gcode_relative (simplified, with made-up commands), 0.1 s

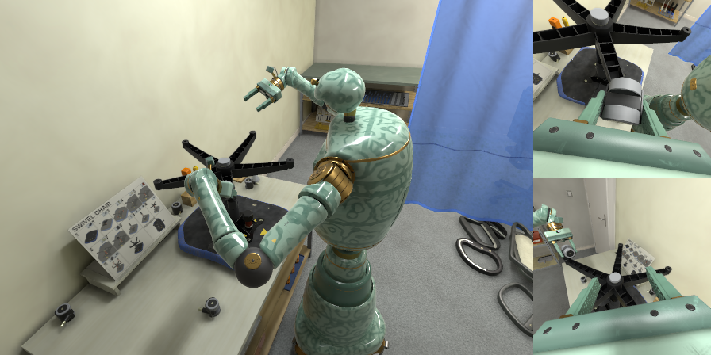R 491 -170 1299, 51 78 -37, 86 -43 27, 81. L 420 233 1120, 12 -70 -71, -98 -17 0, 57. Base. Camera -69 916 1745, 35 -74 -57, -92 -40 -5

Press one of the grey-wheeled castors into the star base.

T2 G91 G1 X0.7 Y0.0 Z-2.3 A0.0 B0.0 C0.0 S47.2
